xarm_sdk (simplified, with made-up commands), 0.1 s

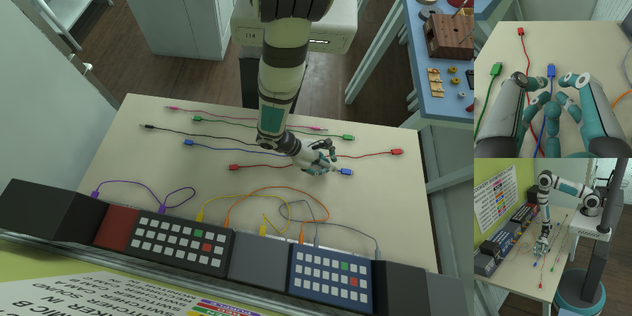R 381 253 43, 0 82 -57, 59 -46 -67, 25, tips 0 -28 146, 27 -9 147, 7 10 146, 12 -17 93, -12 -4 146. Base. Camera 707 60 735, -39 -15 -91, -22 97 -7
arm.set_servo_cartesian([380.5, 253.4, 42.6, -130.7, -28.7, 22.7])
arm.set_gripper_position(133)
arm.move_thumb(0.0, -28.1, 146.4)
arm.move_index(27.3, -9.2, 146.7)
arm.move_middle(7.3, 10.0, 146.4)
arm.move_ring(12.0, -16.9, 92.9)
arm.move_little(-11.5, -3.9, 146.4)
base.move(0.0, 0.0, 0.0)

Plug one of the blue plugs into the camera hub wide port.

arm.set_servo_cartesian([380.1, 256.0, 42.8, -130.7, -28.7, 22.6])
arm.set_gripper_position(132)
arm.move_thumb(0.0, -28.0, 146.8)
arm.move_index(27.4, -9.1, 145.9)
arm.move_middle(7.2, 9.9, 146.4)
arm.move_ring(11.9, -16.8, 92.9)
arm.move_little(-12.3, -4.3, 146.4)
base.move(-0.1, 0.0, 0.0)
